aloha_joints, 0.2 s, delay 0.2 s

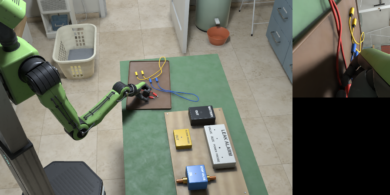R joints 6 5 100 -51 -52, 574 -231 6, 43 -54 -72, 78 62 0, 1, tips 17 36 106, 19 59 107, 6 44 68, -10 41 61. Torso joints 757. Base. Camera -297 -1179 1336, 46 52 -72, 72 -69 -3
[0.101, 0.090, 1.750, -0.894, -0.904, 0.01, 0.017, 0.036, 0.106, 0.019, 0.059, 0.107, 0.006, 0.044, 0.068, -0.010, 0.041, 0.061, 0.757, 0.000, 0.000, 0.000]

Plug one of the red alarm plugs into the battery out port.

[0.101, 0.090, 1.749, -0.892, -0.904, 0.00, 0.019, 0.045, 0.101, 0.020, 0.050, 0.102, 0.006, 0.045, 0.063, -0.010, 0.043, 0.056, 0.757, 0.000, 0.000, 0.000]
